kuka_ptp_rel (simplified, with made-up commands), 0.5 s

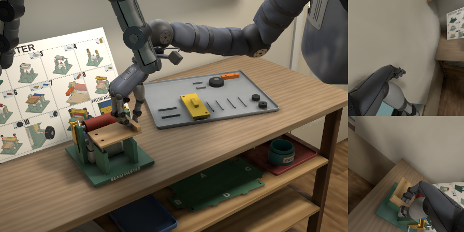R joints 23 29 -33 105 40 -70 -2, 513 -119 127, 0 0 -100, 76 65 0, 6, tips 16 36 125, 24 57 125, 10 57 125, -10 43 56, -22 42 51. L joints 10 83 36 112 87 -101 18, 397 464 514, 0 0 -100, -100 0 0, 96, tips 15 12 123, 21 -106 124, 4 -106 125, -13 -107 122, -28 -104 102. Torso joints 811. Base. Camera 282 738 619, 12 -87 -48, -99 -12 -4

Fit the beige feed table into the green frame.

R: PTP_REL {A1 -0.53, A2 0.72, A3 -0.16, A4 -1.48, A5 2.15, A6 3.35, A7 -4.14}
R: GRIP(0.0)
L: PTP_REL {A1 0.00, A2 -0.05, A3 0.03, A4 -0.02, A5 -0.03, A6 -0.04, A7 -0.04}
